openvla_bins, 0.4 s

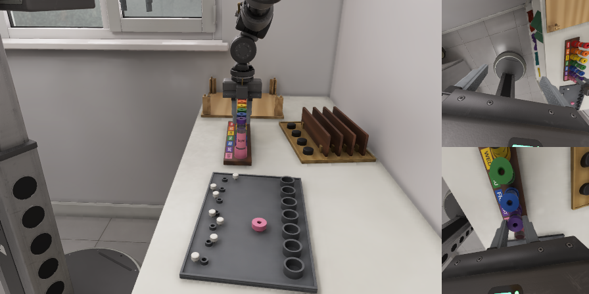R 62 -84 1013, 0 90 43, 100 2 -6, 30. L -298 -492 1182, 0 91 42, 85 22 -47, 110. Camera 473, 0 -91 -42

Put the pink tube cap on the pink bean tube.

128 125 126 129 128 127 103 128 128 128 128 128 128 255
